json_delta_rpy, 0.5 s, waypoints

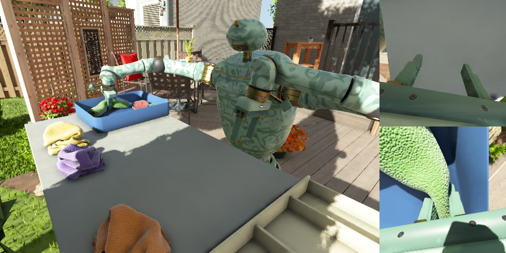R 574 -649 833, 0 -34 -94, 2 -94 34, 19. L 462 244 941, 18 -13 -98, 98 4 17, 70. Base. Camera 975 620 1232, -58 -72 -39, -78 62 1

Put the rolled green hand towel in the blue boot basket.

{"right": {"position": {"x": -0.6, "y": -1.6, "z": -1.7}, "rotation": {"roll": -0.4, "pitch": 0.4, "yaw": 0.1}, "grip": 0.22}, "left": {"position": {"x": 0.1, "y": -0.1, "z": -0.1}}, "base": {"forward": 0.0, "left": -0.1, "turn_left": 0.0}}
